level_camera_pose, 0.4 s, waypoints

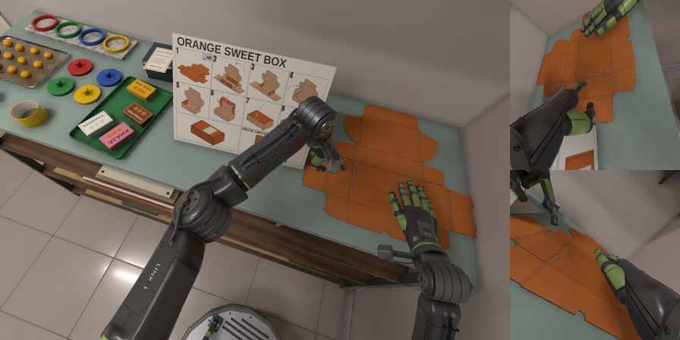R 422 619 183, 11 94 34, 28 -35 89, 28, tips 55 104 75, 26 140 101, 5 153 102, -18 145 97, -39 120 89. L 194 582 309, -27 96 -7, -94 -28 -21, 58, tips 23 -76 100, 27 -144 97, 4 -154 102, -9 -38 59, -21 -38 55. Base. Camera 1510, 6 89 46, 100 -6 0
R606655296511594534528465589028t500500500i500500500m500500500r500500500l500500500 L548645327473596493406472479058t500500500i500500500m500500500r500500500l500500500 B500500500

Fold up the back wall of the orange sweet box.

R606670299512592537528462588028t501500501i501503497r500499501l500502497 L549654327473596493406472479057m500501500r500499500
